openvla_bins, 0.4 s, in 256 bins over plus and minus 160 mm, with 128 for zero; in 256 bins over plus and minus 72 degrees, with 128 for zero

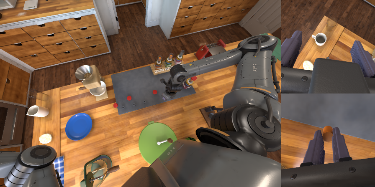R 194 29 729, 0 36 93, 73 -64 25, 19. L -698 49 267, -45 -26 86, 77 -59 23, 94. Base. Head -39 69. Camera 1689, 0 -36 -93

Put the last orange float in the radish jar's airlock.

114 60 132 128 131 137 44 128 128 128 128 128 128 255 128 128 128 128 128
